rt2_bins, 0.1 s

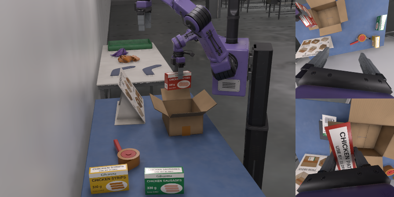R 365 -107 274, 2 3 -100, -62 79 1, 53. L 453 245 621, 0 0 -100, 0 100 0, 94. Base. Camera -23 1713 822, 29 -89 -35, -95 -30 -4

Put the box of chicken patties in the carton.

0 125 140 116 126 129 114 137 128 128 128 128 128 128 0 128 128 128
